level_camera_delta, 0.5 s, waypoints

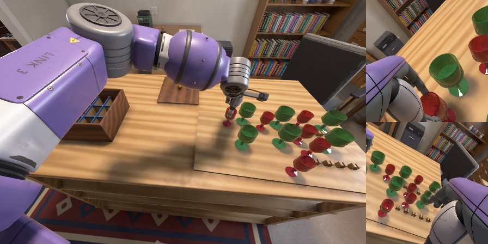R 404 167 39, 0 100 0, 34 0 94, 96, tips 15 -12 123, 21 106 124, 4 106 125, -13 107 122. L 196 367 394, 0 100 0, -49 0 -87, 24, tips 15 -19 125, 15 -73 126, 6 -43 74, -10 -41 66. Base. Head 20 48. Camera 457, 0 74 67, 100 0 0

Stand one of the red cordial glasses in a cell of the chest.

L500458500500500500484t500486497i501513497m500500494r500500495 B500500500
